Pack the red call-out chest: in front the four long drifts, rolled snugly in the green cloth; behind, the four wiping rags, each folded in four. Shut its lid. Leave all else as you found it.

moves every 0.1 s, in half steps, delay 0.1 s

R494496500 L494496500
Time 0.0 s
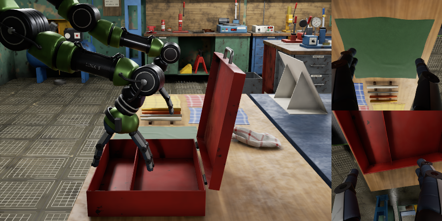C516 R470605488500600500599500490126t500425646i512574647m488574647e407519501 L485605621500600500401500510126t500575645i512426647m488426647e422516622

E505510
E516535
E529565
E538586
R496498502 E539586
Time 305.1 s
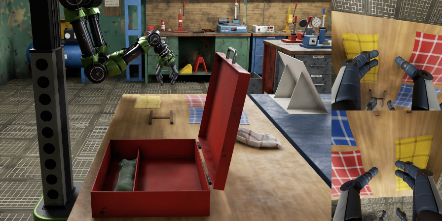C516 R501606764500600500400500497037t500472645i512527647m488526647e408587735 L499606812500600500600500503037t500528645i512474647m488474647e405588832

R612482502 L614482517
R611484504500502500500 L614482517
R613484504 L614484515
R614484507 L617484514
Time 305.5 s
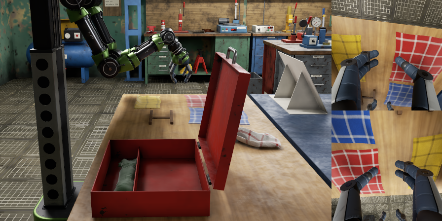C516 R519603765500600500400500498037t500472645i512527647m488526647e424581739 L518603815500600500600500502037t500528645i512474647m488474647e421583830

R616486507 L619486512501502498500
R618488508 L620488510
R620490508501502498500 L620490508
R616492509 L618492508
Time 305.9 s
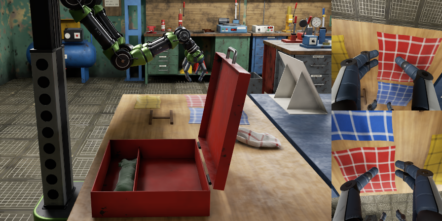C516 R538602766499600500400499498037t500472645i512527647m488526647e440572742 L538602817500600500600500501037t500528645i512474647m488474647e437575829

R601492509 L604492506
R579494507 L582494504
R547496503 L549496501
R520496501
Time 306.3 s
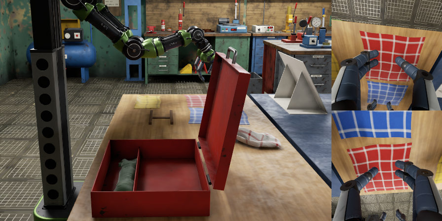C516 R555601768499600500400499499037t500472645i512527647m488526647e454560745 L555601818499600500600501501037t500528645i512474647m488474647e451563828

hold
hold
R498498499
hold
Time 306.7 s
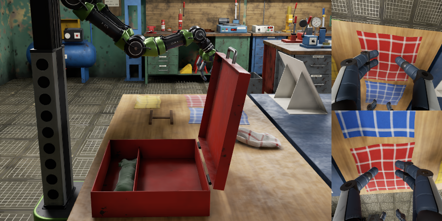C516 R556600768500600500400500499037t500472645i512527647m488526647e456557745 L556601818500600500600500501037t500528645i512474647m488474647e454561828

hold
R502510499 L502510501
R504524499 L504524499
R509544498 L508544500
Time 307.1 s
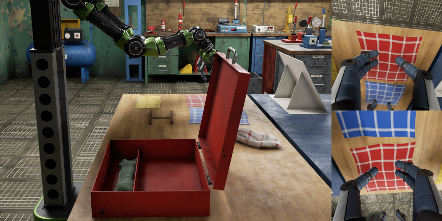C516 R557601768500600500400500499037t500472645i512527647m488526647e456557745 L557602818500600500600500501037t500528645i512474647m488474647e454561828

R511560499 L511560499
R513572499 L511572499
R511576499 L511576499
R508576500 L506576500
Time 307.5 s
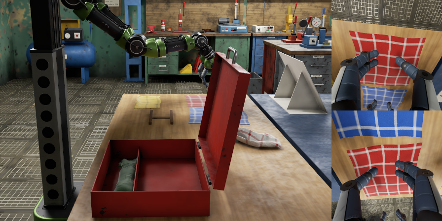C516 R559611768500600500400500499037t500472645i512527647m488526647e457555745 L559611818500600500600500501037t500528645i512474647m488474647e455560828

R504576499 L504576501
R502576501 L502576501
R498574499 L500574500
R498564499 L498564499
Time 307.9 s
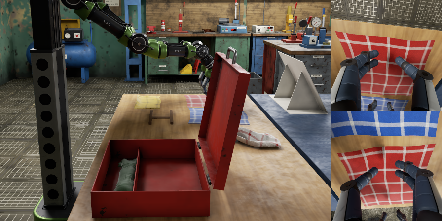C516 R561624768499600500400499499037t500472645i512527647m488526647e460552746 L560624818500600500600500501037t500528645i512474647m488474647e456558828

R496550499 L496550499
R496528499501498498500 L496530499
hold
R492500498
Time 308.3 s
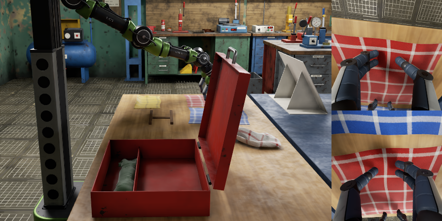C516 R561632768500600500400500498037t500472645i512527647m488526647e466543747 L560632818500600500600500501037t500528645i512474647m488474647e458555828

hold
hold
hold
hold
hold
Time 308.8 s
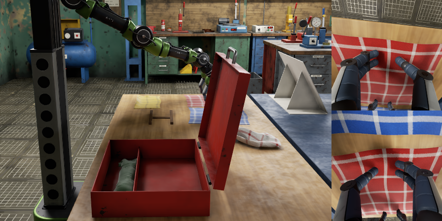C516 R561633768500600500400500498037t500472645i512527647m488526647e466543747 L560633818500600500600500501037t500528645i512474647m488474647e458555828

L494494500
hold
hold
hold
hold
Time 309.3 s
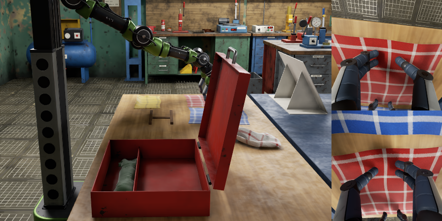C516 R561633768500600500400500498037t500472645i512527647m488526647e466543747 L560633818500600500600500501037t500528645i512474647m488474647e458556828

hold
R492494498e498508499 L496494501
Re488532497 Le504508501
Re481556495 Le500524500
Re481568495 Le500536500
Re485570496 Le500546500
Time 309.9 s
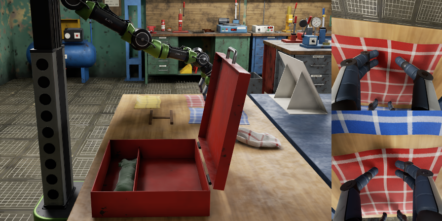C516 R561633768500600500400500498037t500472645i512527647m488526647e464548747 L560632818500600500600500501037t500528645i512474647m488474647e457558828

Re488564497 Le500546500
Re494552498 L498498499e502542501
R496498499e498538499 L498498499e504532499
Re502522501 Le506518500
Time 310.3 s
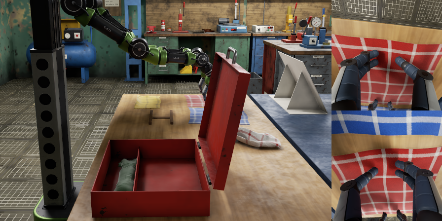C516 R561633768500600500400500498037t500472645i512527647m488526647e460560746 L560632818500600500600500501037t500528645i512474647m488474647e456566828

hold
hold
hold
hold
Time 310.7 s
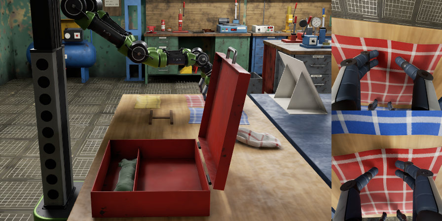C516 R561633768500600500400500498037t500472645i512527647m488526647e460564745 L560632818500600500600500501037t500528645i512474647m488474647e456570828

R496500501 L496502499
R496502501 L496504499
R496506501 L496508501
R496508501 L496510501
R495510503 L498512501499498502500
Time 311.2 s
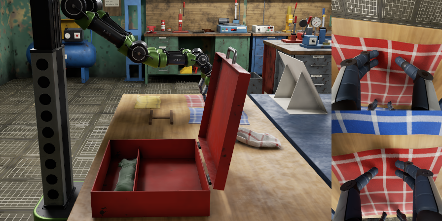C516 R561633768500600500400500498037t500472645i512527647m488526647e460563746 L560633818500600500600500501037t500528645i512474647m488474647e456570828

R495510503500502500500 L498512501
R495510503 L498510501
L496508501
R496508501m500501500
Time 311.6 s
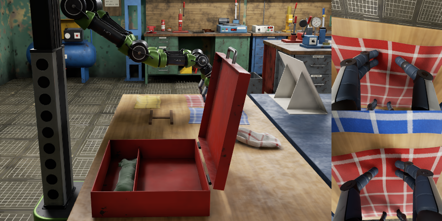C516 R561635768500600500400500499037t500472645i512526647m488526647e460563746 L560635818500600500600500502037t500528645i512474647m488474647e457569828

hold
Rm500501500
Lm500499500
R496506499500500500500m500501500
hold
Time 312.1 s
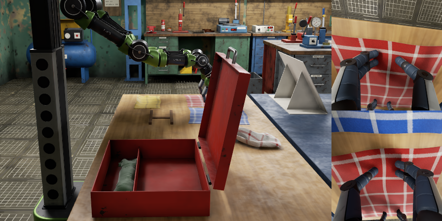C516 R561635768500600500400500499037t500472645i512526646m488526646e461562746 L560635818500600500600500502037t500528645i512474647m488474646e457568828

Rt500505500i500495500m500496500 Lt500495500i500505500m500505500
L496508501
Rt500505500
Rt500505500i500496500m500496500 Lt500495500i500505500m500505500
Rt500505500i500496500m500496500 Li500505500m500505500
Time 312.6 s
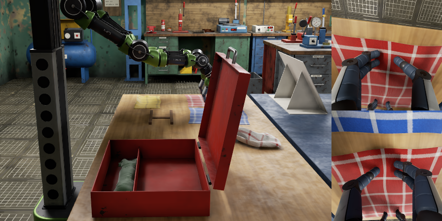C516 R561635768500600500400500499030t500476645i512523646m488523646e461562746 L560635818500600500600500502029t500524645i512477646m488478646e457568828

Rt500505500i500496500m500496500 Lt500496500
Rt500505500i500496500m500496500 Lt500496500i500504500m500505500
R494506498t500505500i500496501m500496501 Lt500496500i500504500m500504500
Rt500505500i500496501m500496501 Lt500496500i500504500m500504500
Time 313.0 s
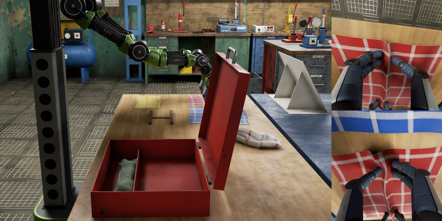C516 R561635768500600500400500499021t500481645i512519646m488519646e461562746 L560635818500600500600500502020t500519645i512482646m488482646e457568828

Rt500505500i500496500m500496500 Lt500496500i500504500m500504500
Rt500505500i500495500m500495500 Lt500496500i500504500m500504500
Rt500505500i500495500m500495500 Lt500496500i500504500m500504500
R496506499t500505500m500496500 Lt500496500i500504500m500504500
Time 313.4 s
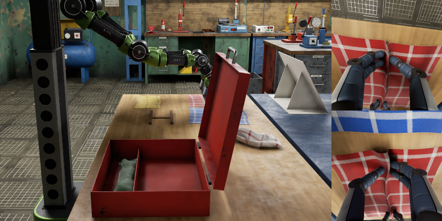C516 R560635768500600500400500499010t500487646i512515646m488515646e461562746 L560635818500600500600500502011t500515645i512486646m488487646e457568828

Rt500505500i500496500m500496500 Lt500496501i500504501m500504501
Rt500505500i500496500m500496500 Li500504501m500504501
Rt500505500i500496500m500496500 Lt500496500i500504500m500504500
Rt500506500i500496500m500495500 Lt500495500i500505500m500506500
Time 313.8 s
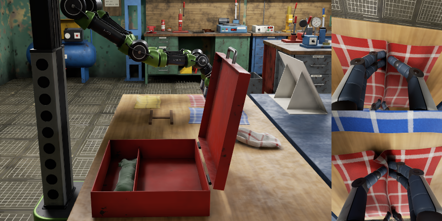C516 R561635768500600500400500499001t500492646i512510646m488510646e461562746 L560635818500600500600500502003t500510645i512491647m488491647e457568828

Rt500504499i500495500m500495500 Lt500495500i500505500m500506500
R494508498499500502500t500502499i500494500m500494500 Lt500500499i500505500
Ri500496499m500498499 Lt500500499i500507499m500502499
Rt500510496i500494497m500493497 Lt500494498i500504498m500505498
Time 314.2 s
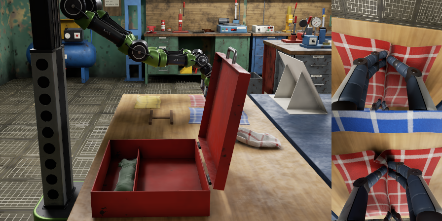C516 R561634768501600500400501499000t500492647i512510648m488509648e461562746 L560634818500600500600500502000t500510647i512493648m488494648e457568828

Rt500517492i500490495m500489495 Lt500487495i500507496m500509496
Rt500521489i500486493m500485493 Lt500481492i500511494m500513494
Lt500481491i500513494m500514493
hold
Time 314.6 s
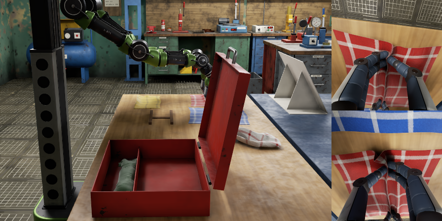C516 R561635769500600500400500499000t500493647i512509647m488509647e461561746 L560635818500600500600500502000t500509646i512495647m488495647e457568828

Rt500520490
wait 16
R492500498 L494500500
R492490498 L494490500
R492474498 L494474500
